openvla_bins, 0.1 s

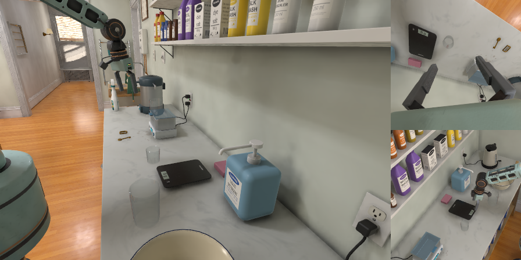R -290 -176 870, 9 87 49, -84 -20 50, 80. Camera 544, 3 -93 -38

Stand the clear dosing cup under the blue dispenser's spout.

131 145 135 133 134 125 255
